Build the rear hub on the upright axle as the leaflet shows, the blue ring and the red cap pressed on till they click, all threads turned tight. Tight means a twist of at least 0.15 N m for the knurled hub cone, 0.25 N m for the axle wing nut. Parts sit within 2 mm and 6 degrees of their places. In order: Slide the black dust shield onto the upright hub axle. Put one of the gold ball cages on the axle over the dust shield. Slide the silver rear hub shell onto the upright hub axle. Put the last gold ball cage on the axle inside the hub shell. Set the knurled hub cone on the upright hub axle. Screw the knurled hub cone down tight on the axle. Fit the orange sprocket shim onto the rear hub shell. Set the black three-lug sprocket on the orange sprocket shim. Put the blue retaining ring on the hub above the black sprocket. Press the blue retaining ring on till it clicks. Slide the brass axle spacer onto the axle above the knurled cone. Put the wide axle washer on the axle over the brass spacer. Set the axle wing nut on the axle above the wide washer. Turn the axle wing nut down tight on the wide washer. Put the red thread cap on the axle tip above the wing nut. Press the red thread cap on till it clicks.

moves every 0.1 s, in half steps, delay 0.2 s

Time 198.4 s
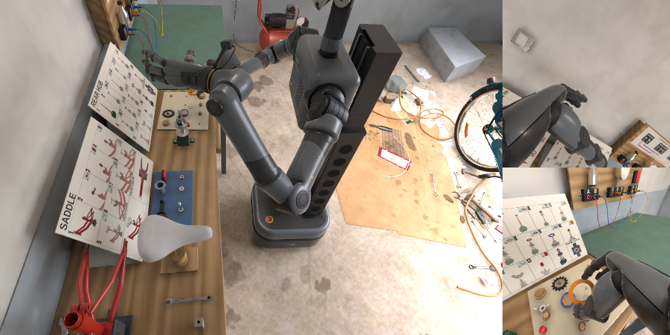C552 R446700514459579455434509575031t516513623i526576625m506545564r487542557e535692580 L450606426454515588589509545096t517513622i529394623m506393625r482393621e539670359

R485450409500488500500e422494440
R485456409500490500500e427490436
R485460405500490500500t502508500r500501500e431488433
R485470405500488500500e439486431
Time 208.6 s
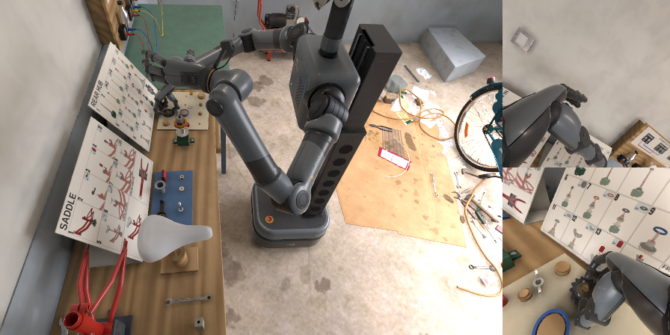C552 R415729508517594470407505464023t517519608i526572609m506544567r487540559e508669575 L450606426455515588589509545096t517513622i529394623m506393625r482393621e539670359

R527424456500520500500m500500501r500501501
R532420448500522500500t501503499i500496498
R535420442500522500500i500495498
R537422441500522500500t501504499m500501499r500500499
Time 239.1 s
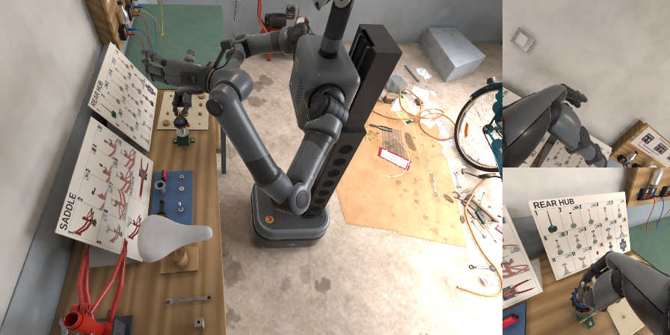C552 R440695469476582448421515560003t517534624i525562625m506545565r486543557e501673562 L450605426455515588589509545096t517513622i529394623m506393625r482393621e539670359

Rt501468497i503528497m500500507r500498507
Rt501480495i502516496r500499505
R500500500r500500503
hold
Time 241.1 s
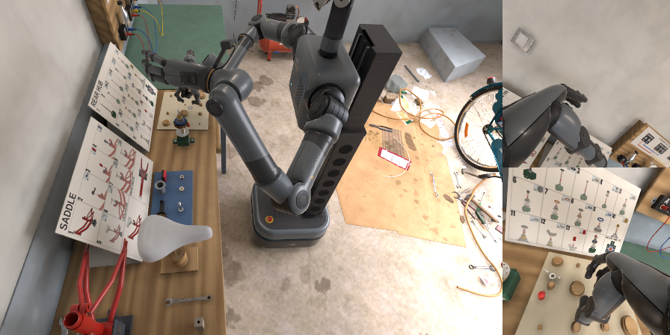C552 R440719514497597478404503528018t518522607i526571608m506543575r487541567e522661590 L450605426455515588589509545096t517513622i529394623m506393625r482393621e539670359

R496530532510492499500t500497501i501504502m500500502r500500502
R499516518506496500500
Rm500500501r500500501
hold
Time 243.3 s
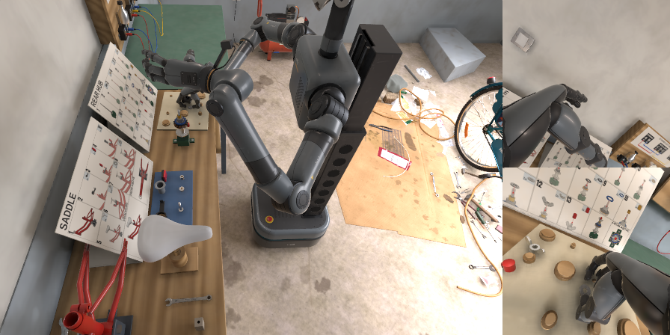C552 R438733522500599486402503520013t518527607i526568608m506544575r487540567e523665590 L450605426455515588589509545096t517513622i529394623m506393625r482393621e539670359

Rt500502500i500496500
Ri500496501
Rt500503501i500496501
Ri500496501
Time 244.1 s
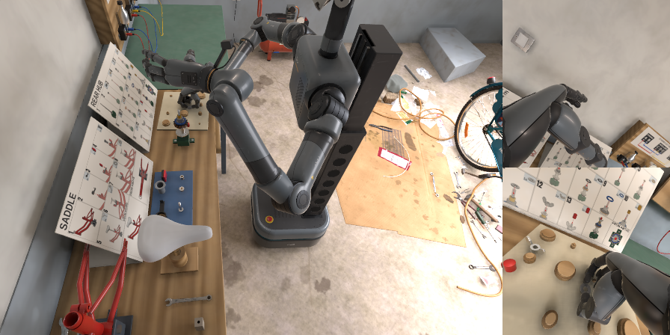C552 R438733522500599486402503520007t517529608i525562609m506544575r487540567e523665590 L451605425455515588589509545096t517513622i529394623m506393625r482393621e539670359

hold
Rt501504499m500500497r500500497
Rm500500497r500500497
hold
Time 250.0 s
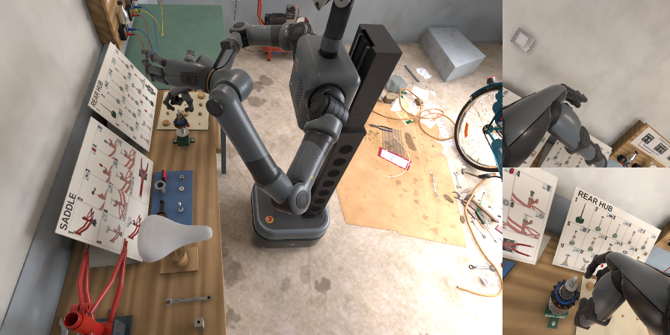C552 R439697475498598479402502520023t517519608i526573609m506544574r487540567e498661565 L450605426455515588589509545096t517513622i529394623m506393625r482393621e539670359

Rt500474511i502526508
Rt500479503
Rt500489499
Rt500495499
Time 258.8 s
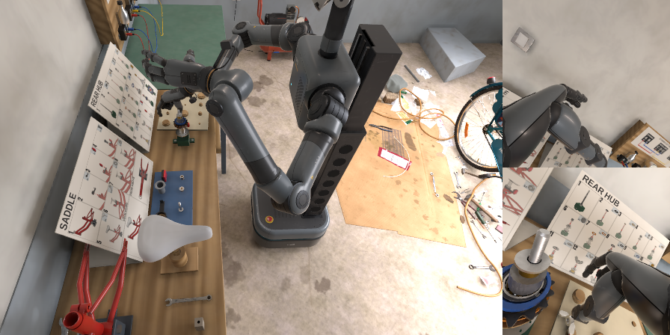C552 R423715488483598493401483500038t517509624i527583625m506544575r487540567e501662570 L450606426455515588589509545096t517513622i529394623m506393625r482393621e538670359

R500518500506492500500
hold
R502502498
hold
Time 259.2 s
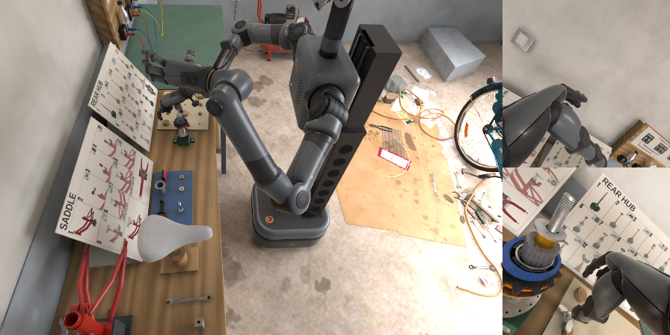C552 R422718488483599498402483488038t517509624i527583625m506544575r487540567e501661570 L450606426455515588589509545096t517513622i529394623m506393625r482393621e538670359

hold
hold
R500506496
R503514492
R500518496
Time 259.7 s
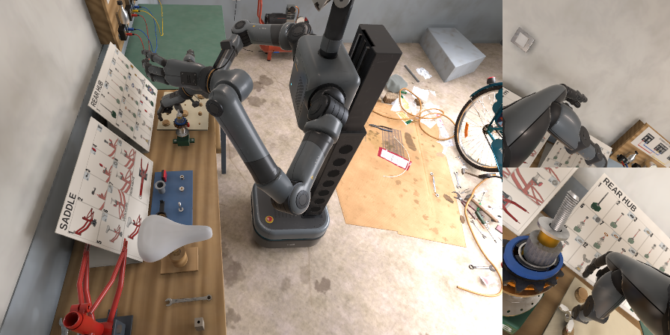C552 R423719488483599498402483489038t517509624i527583625m506544575r487540567e501662569 L450606426455515588589509545096t517513622i529394623m506393625r482393621e538670359

R498516502
R496512506
R493508510500498500500
R491504509
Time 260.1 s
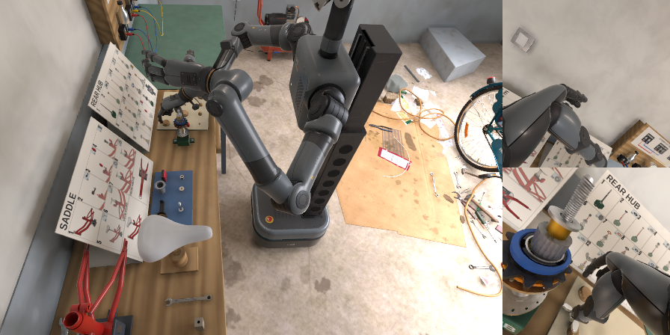C552 R422722487483599498402483489038t517509624i527583625m506544575r487540567e501664568 L450606426455515588589509545096t517513622i529394623m506393625r482393621e538670359

R491504509
R491504511t500501500
R491506511
R491506509
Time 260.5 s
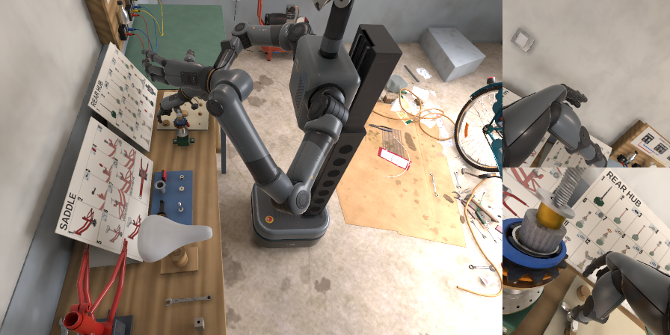C552 R421723489483599498402483488038t517508624i527583625m506544575r487540567e501663569 L451605426455515588589509545096t517513622i529394623m506393625r482393621e538670359

R491504507
R494500506
R498500504
hold
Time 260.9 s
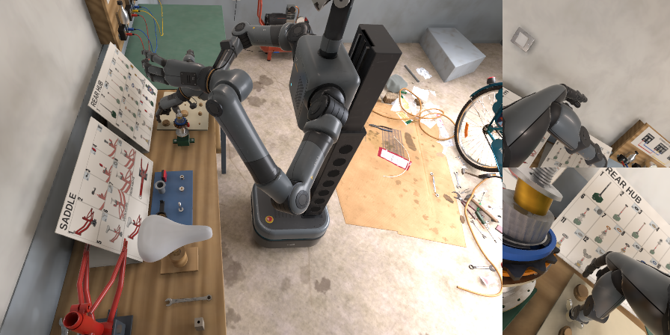C552 R419724491483599498402483488037t517510624i527583625m506544575r487540567e501663569 L450606426455515588589509545096t517513622i529394623m506393625r482393621e538670359

R500500502
hold
hold
R502500496
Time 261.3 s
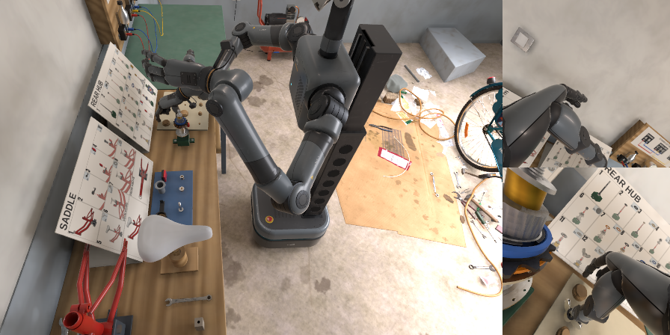C552 R419724491483599498402483488037t517510624i527583625m506544575r487540567e501663570 L450606426455515588589509545096t517513622i529394623m506393625r482393621e538670359

R502502494
R502504496
R502506500
R502506500
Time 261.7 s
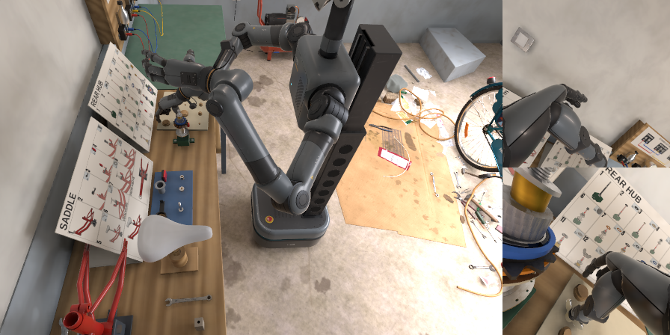C552 R419724490483599498402483488037t517510624i527583625m506544575r487540567e501664569 L450606426455515588589509545096t517513622i529394623m506393625r482393621e538670359

hold
Rt500499500
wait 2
R500502502
R500502506
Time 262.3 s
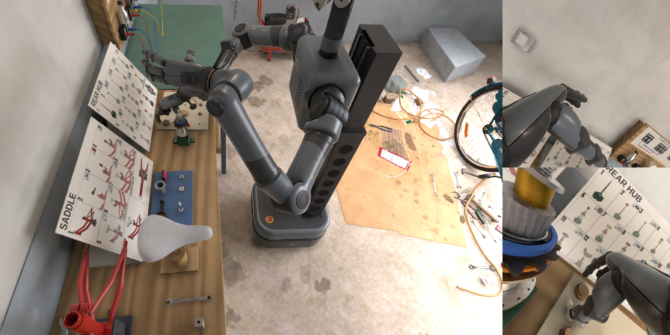C552 R419725490483599498402483488037t516510624i527583625m506544575r487540567e501664569 L450606426455515588589509545096t517513622i529394623m506393625r482393621e538670359

R497502512t501498500
R497502518t500498500
R498502522
R498504524
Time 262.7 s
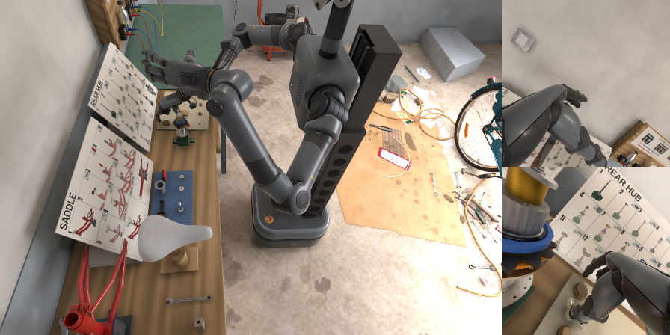C552 R419724492483599498402483488038t518509624i527583625m506544575r487540567e502664570 L450606425455515588589509545096t517513622i529394623m506393625r482393621e538670359

R498504526
R498504528t498498500
R496502524t498498500e507492513
R497500518t499500500e505490510
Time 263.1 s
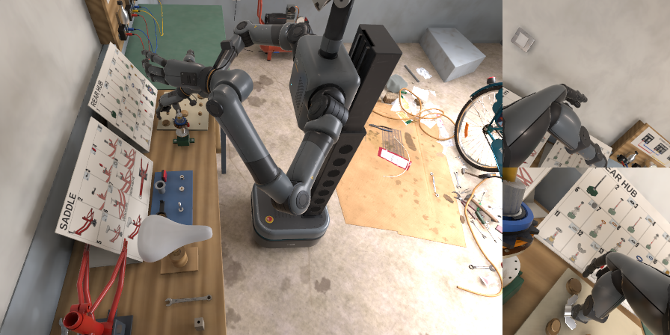C552 R418725497483599498402483488038t517509624i527583625m506544575r487540567e504663573 L450606425455515588589509545096t517513622i529394623m506393625r482393621e538670359

R497498512
R499500508
hold
hold
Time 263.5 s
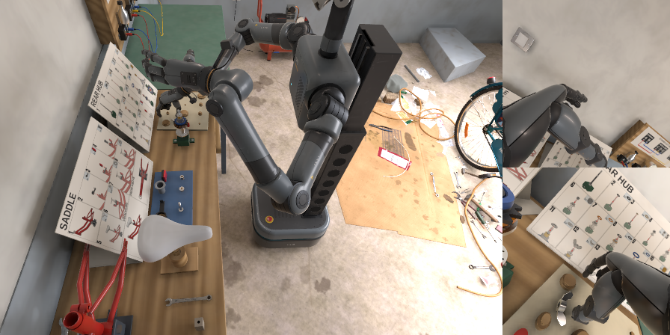C552 R418725500483599498402483488038t516509624i527583625m506544575r487540567e505662575 L450606426455515588589509545096t517513622i529394623m506393625r482393621e538670359

hold
R500492498
R500482496
R503480486
R506484476
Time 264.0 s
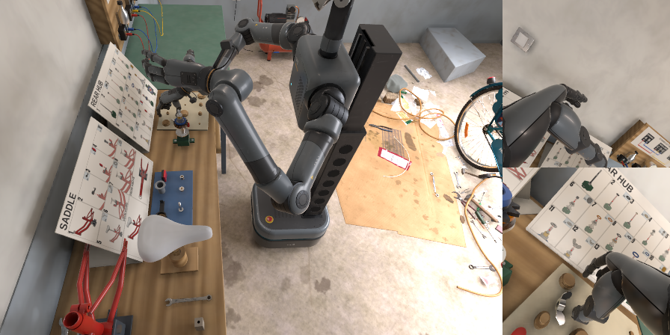C552 R418724500483599498402483488038t516509624i527583625m506544575r487540567e505661575 L450606426455515588589509545096t517513622i529394623m506393625r482393621e538670359

R507490464
R509496459
R509504463
R506510474
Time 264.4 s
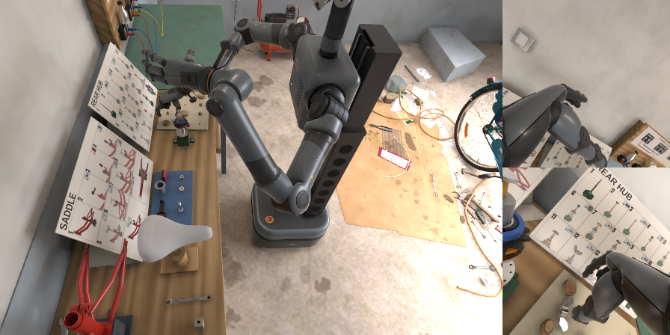C552 R419721494483599498402483488038t516509624i527583625m506544575r487540567e502662572 L450606426455515588589509545096t517513622i529394623m506393625r482393621e538670359

R503518488e495506490
R502522496
R500518500
R500512500
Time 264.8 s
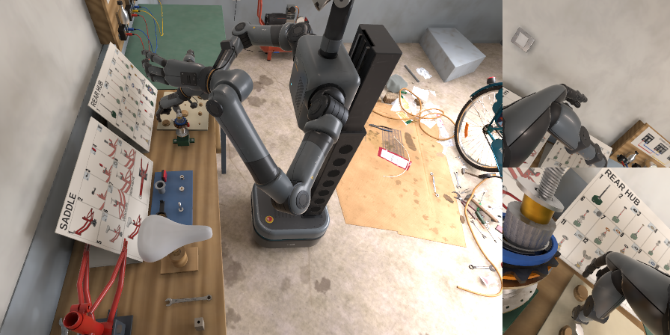C552 R420724490483599498402483488038t516509624i527583625m506544575r487540567e501664569 L450606426454515588589509545096t517513622i529394623m506393625r482393621e538670359

R500506504
R497502510
R495500516
R495500518
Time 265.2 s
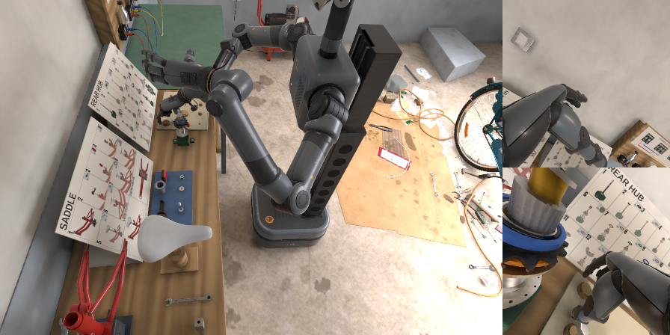C552 R420726490483599498402483488038t516509624i527583625m506544575r487540567e502664569 L450606425455515588589509545096t517513622i529394623m506393625r482393621e538670359

R494500520
R495500518
R497500516
R497500516
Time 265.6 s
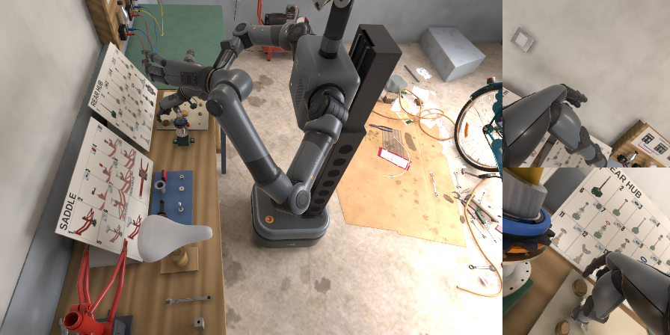C552 R419726494483599498402483488038t516509624i527583625m506544575r487540567e503664571 L450606426455515588589509545096t517513622i529394623m506393625r482393621e538670359

Rt501501500
R500500504
hold
R500500500
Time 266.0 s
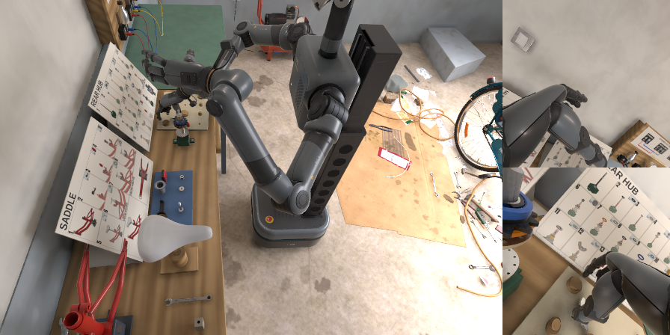C552 R418726496483599498402483488038t517509624i527583625m506544575r487540567e503664572 L450606426455515588589509545096t517513622i529394623m506393625r482393621e538670359

hold
hold
Rt499500500
hold
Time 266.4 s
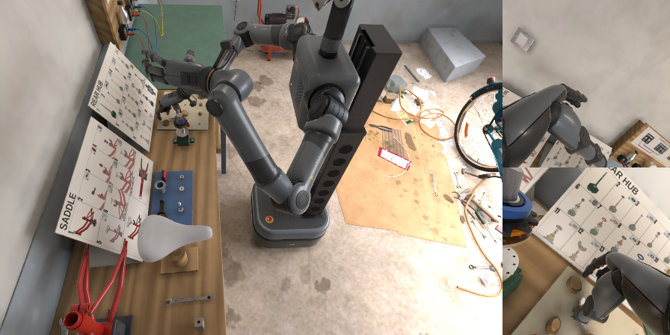C552 R418726497483599498402483488038t517509624i527583625m506544575r487540567e503664572 L450606426455515588589509545096t517513622i529394623m506393625r482393621e538670359

R500500498
hold
hold
hold
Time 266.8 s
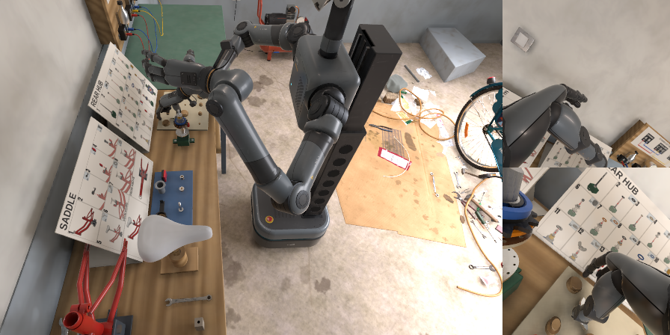C552 R418726496483599498402483488038t517509624i527583625m506544575r487540567e503664572 L450606426455515588589509545096t517513622i529394623m506393625r482393621e538670359

R498500504500486500500
R498500506500474500500
R499500508500468500500e507476519
R499500508500470500500
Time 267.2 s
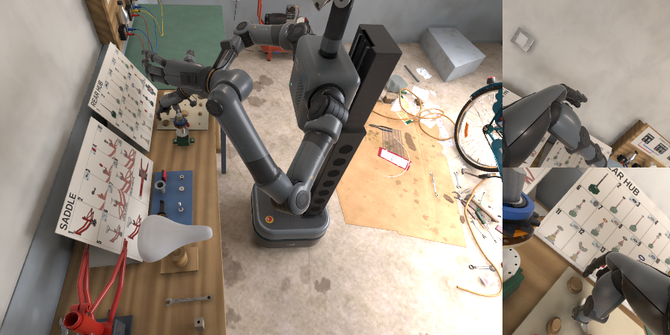C552 R418726497483599497403483481038t517509624i527583625m506544575r487540567e504662574 L450606425455515588589509545096t517513622i529394623m506393625r482393621e538670359

R502498504498480500500
R504496498
R506488496
R506480496500502498500
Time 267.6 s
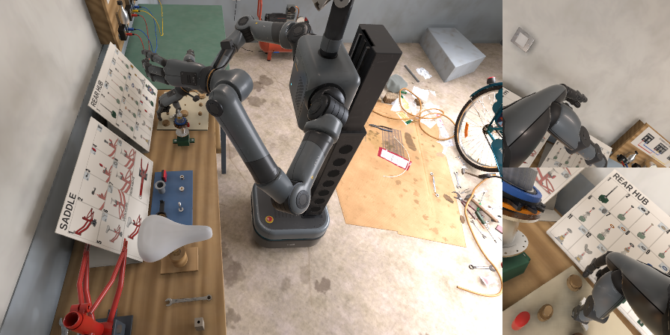C552 R418726497484598494408482465038t516509624i527583625m506544575r487540567e505659576 L450606426455515588589509545096t517513622i529394623m506393625r482393621e538670359

R510474503502506494500
R513472509503512488500
R517474517503518482500
R522480522506522478500
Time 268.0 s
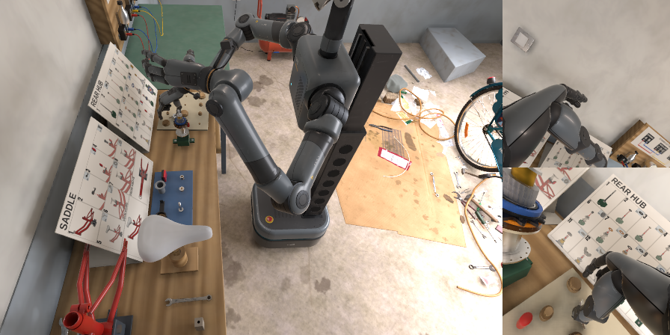C552 R420722498487599495407486467038t516509624i527583625m506544575r487540567e505655577 L450606426455515588589509545096t517513622i529394623m506393625r482393621e538670359

R528486524506524474500
R530494522506526472500
R526500522506524474500
R521502518506518480500e494482496
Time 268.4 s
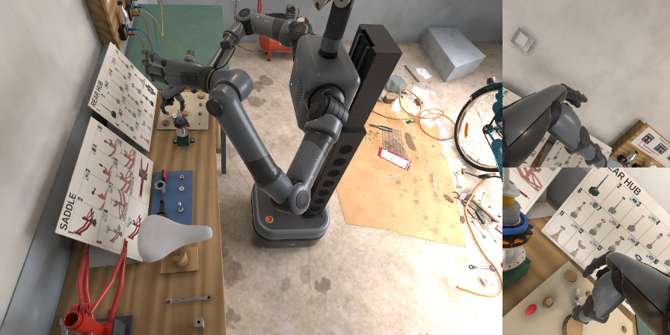C552 R426718502503600499402502483038t516509624i527583625m506544575r487540567e504650577 L450606426455515588589509545096t517513622i529394623m506393625r482393621e538670359

R513502513503512486500
R509502509503508490500
hold
R502500502500502498500
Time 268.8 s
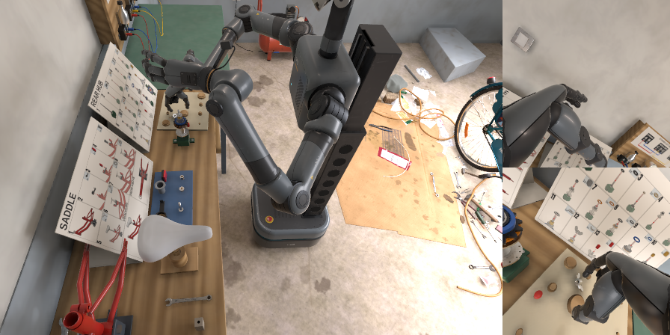C552 R430719506516599500401516495038t516509624i527583625m506544575r487540567e503648577 L450606426455515588589509545096t517513622i529394623m506393625r482393621e538670359

hold
hold
R498506504
R496512506502500500500
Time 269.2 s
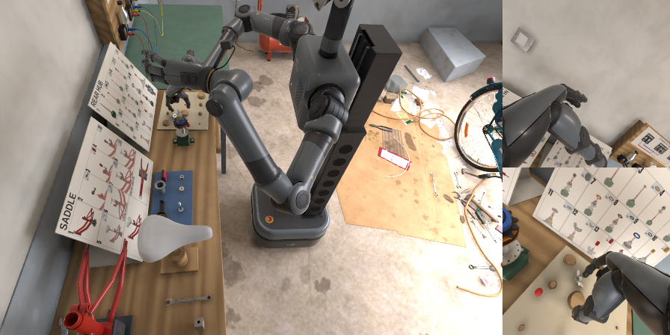C552 R431719506517598500402517497038t516509624i527583625m506544575r487540567e503648577 L450606426455515588589509545096t517513622i529394623m506393625r482393621e538670359

R500516504
R504516498
R509512493
R511506489
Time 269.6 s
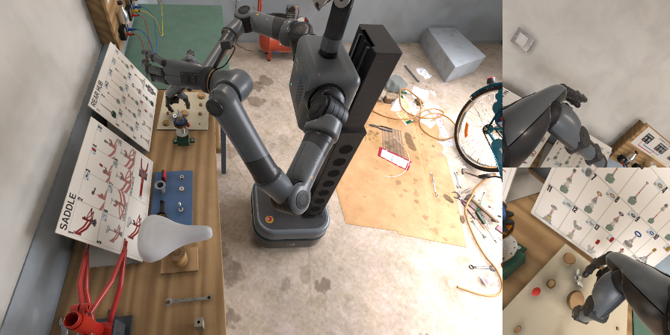C552 R430721507517598501402517497038t516509624i527583625m506544575r487540567e503649576 L450606426455515588589509545096t517513622i529394623m506393625r482393621e538670359

R513502487
R513502489
R511502491
R511502491
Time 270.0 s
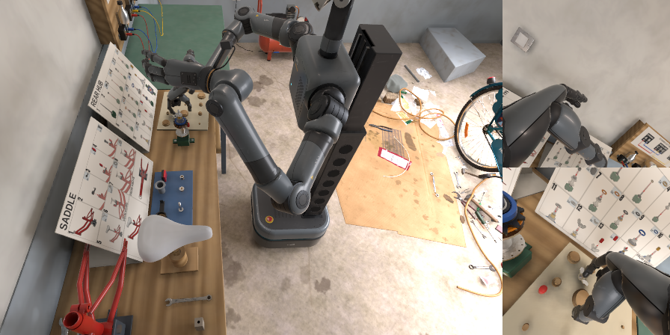C552 R433722505517598501402517497038t516509624i527583625m506544575r487540567e503650576 L450606426455515588589509545096t517513622i529394623m506393625r482393621e538670359

R511502489
R511502491
R509502493
R506500496
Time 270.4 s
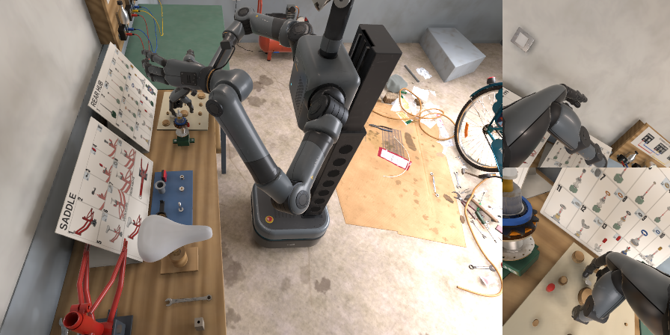C552 R435723502517598501402517497038t516509624i527583625m506544575r487540567e503650576 L450606426455515588589509545096t517513622i529394623m506393625r482393621e538670359

R504492496
R502482498
R500472500
R500470500
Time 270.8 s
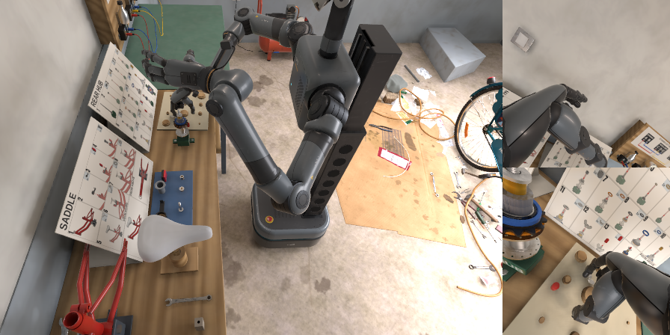C552 R436722501517598501402517497038t516509624i527583625m506544575r487540567e503650576 L450606426455515588589509545096t517513622i529394623m506393625r482393621e538670359

R500478500
R500492500
hold
hold
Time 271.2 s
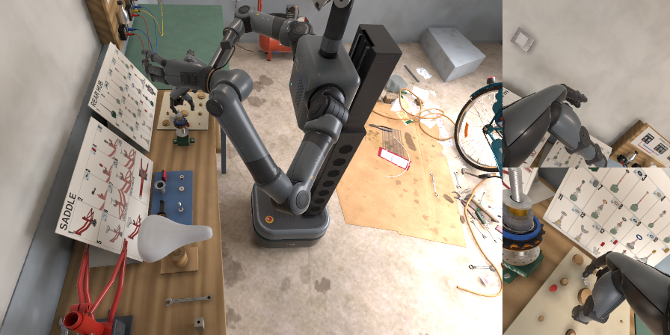C552 R436717501517598501402517497038t516509624i527583625m506544575r487540567e503648576 L450606426455515588589509545096t517513622i529394623m506393625r482393621e538670359

R498504504
R495508510498502500500
R489512517
R480512523
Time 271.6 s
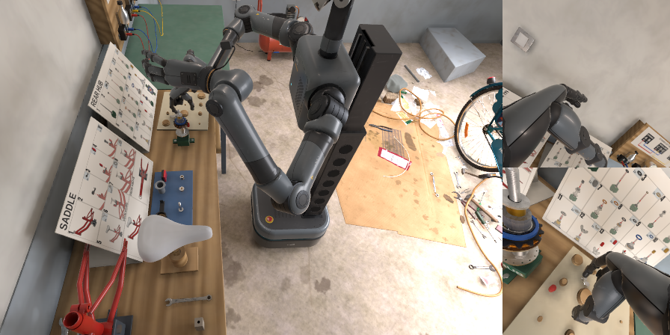C552 R436718502518598501402518497038t516509624i527583625m506544575r487540567e503648577 L450606425455515588589509545096t517513622i529394623m506393625r482393621e538670359

R481514519
R487516513
R496514506
R502512500
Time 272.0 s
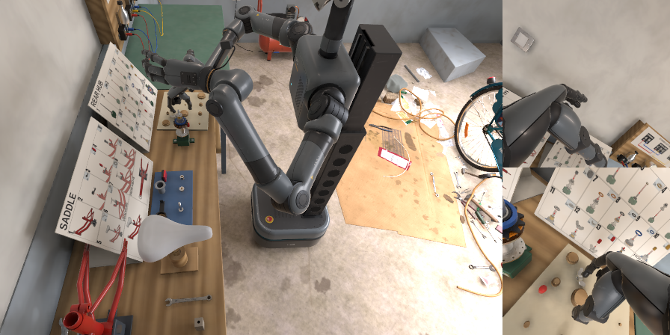C552 R432721506518598500402518497038t516509624i527583625m506544575r487540567e504650577 L450606426455515588589509545096t517513622i529394623m506393625r482393621e538670359

R504510494e498498498
R507506492
R509502491
R511504491
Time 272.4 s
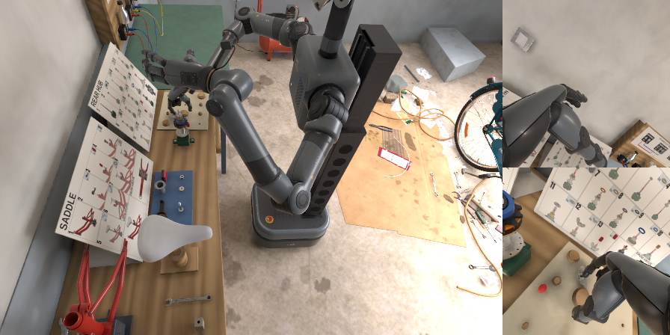C552 R432723505517598500402517497038t516509624i527583625m506544575r487540567e503650577 L450606426455515588589509545096t517513622i529394623m506393625r482393621e538670359

R513504491
R513504491
R511506491
R509506493
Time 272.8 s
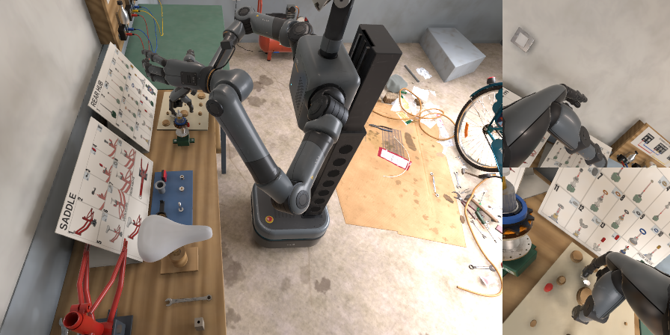C552 R435723503517599500401517498038t516509624i527583625m506544575r487540567e503650577 L450605426455515588589509545096t517513622i529394623m506393625r482393621e538670359

R509506493
R508504495
R506496496i500501501
R504486496
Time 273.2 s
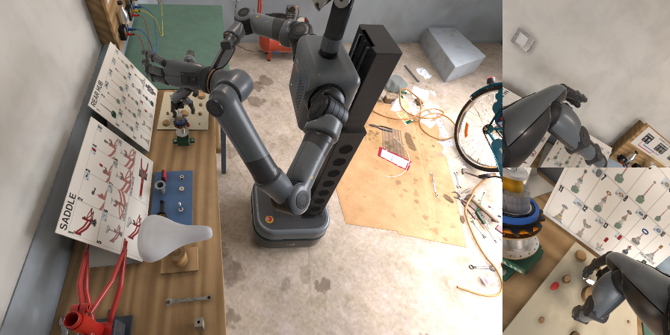C552 R437724502517598500402517497037t516509624i527582625m506544575r487540567e503651576 L450606425455515588589509545096t517513622i529394623m506393625r482393621e538670359

R504474494
R504470496i500500499
R502478498
hold
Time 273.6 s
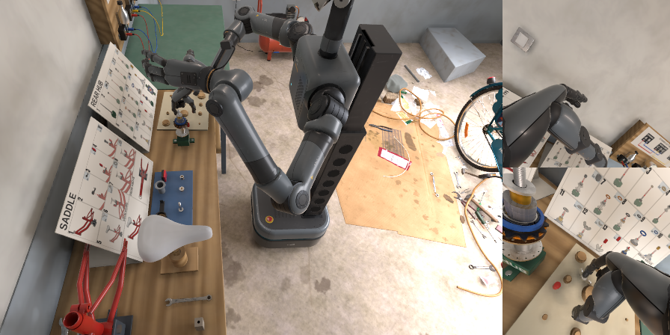C552 R438719501517598500402517497038t516509624i527583625m506544575r487540567e503649577 L450606426455515588589509545096t517513622i529394623m506393625r482393621e538670359

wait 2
Ri500501501m500500501
Rt500495500i501507501m500501511
Rt500487500i501515501m500514533
Rt501481499i502516499m500544546
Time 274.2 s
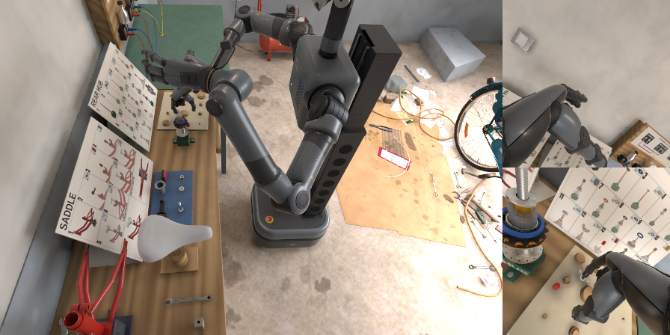C552 R438718501518598500402518497038t516509624i527584625m506544576r487540567e503648577 L450606426455515588589509545096t517513622i529394623m506393625r482393621e538670359

Rt501483498i501514497m500558536
Ri501509498m500543516
Rm500524501
Rm500511500
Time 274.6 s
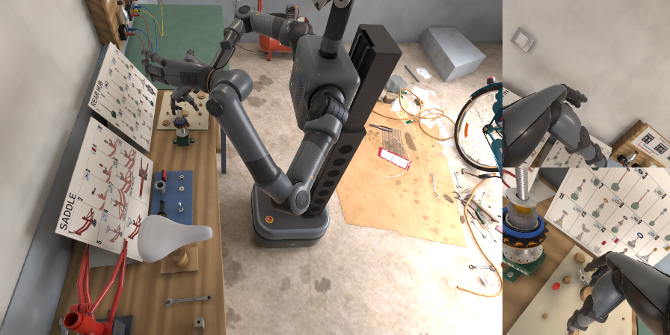C552 R438718501518598500402518497090t517490623i529603624m506591625r487540567e503648577 L450606426455515588589509545096t517513622i529394623m506393625r482393621e538670359

Rm500507500
Rt500507502i499495502m500498500
R500498506t500514502i499488502m500490500
R499496514t500517501i499485501m500489499
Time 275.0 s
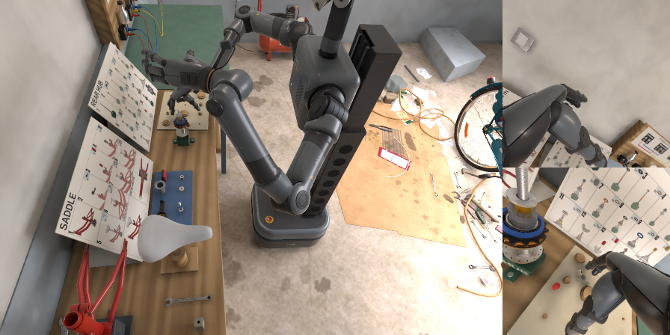C552 R438718501518598500402518497096t517488622i529606623m506607625r487540567e503648577 L450606426455515588589509545096t517513622i529394623m506393625r482393621e538670359

R498496520500504504500i499489500m500489500
R496494522502510506500t499510500i499491499m500488500
R491496513501514508500t499512500i499489500m500488500
R484498501501516508500t500515500i499489500m500488500
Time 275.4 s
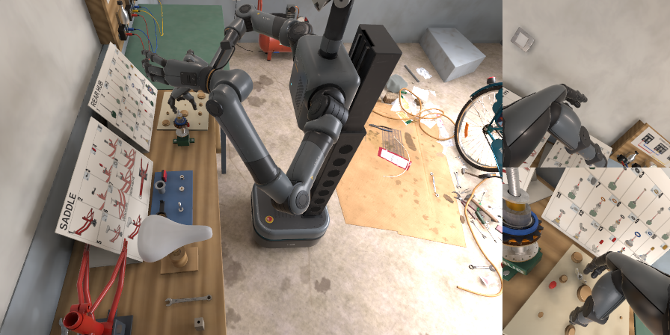C552 R437718504516599500401516499070t517505623i528590625m506593625r487540567e505648579 L450606426455515588589509545096t517513622i529394623m506393625r482393621e538670359

R479502488501516510500t500513500i499488500m500488500
R475504482503518510500t500510500i499488500m500488500
R477508480503518510500t500499500i500496500
R479510480501518512500t501505499i500496499m500497499r500500499e480512470
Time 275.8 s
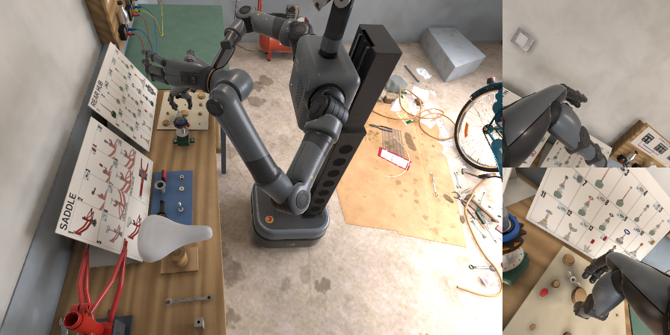C552 R433717504509600499401509512040t517520624i526576625m506578625r487540567e503650576 L450606426455515588589509545096t517513622i529394623m506393625r482393621e538670359

R481514485501518512500t500499500i500498500m500499500r500499500
R483514491501514510500t500503500i500496500m500496500r500499500
R490512495502508506500t500508498i500496499m500495499r500500499
Rt500501500i500499500m500499500r500501500
